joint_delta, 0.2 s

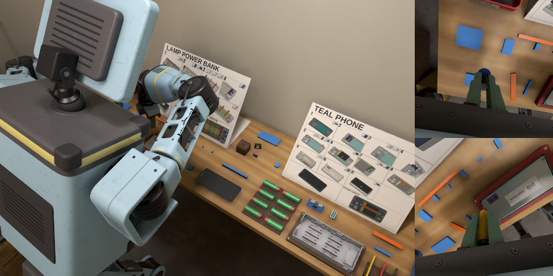R joints 117 -10 -113 79 102 -67 110, 422 118 94, -1 1 -100, -42 -91 0, 13. L joints 77 61 -65 113 74 -91 48, 434 318 88, 0 0 -100, -1 -100 0, 10. Torso joints 454. Base. Camera -218 -632 1075, 54 40 -75, 59 -81 -1

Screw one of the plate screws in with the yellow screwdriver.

R490506514500486488213487 L501500500501500500500491 B500500500
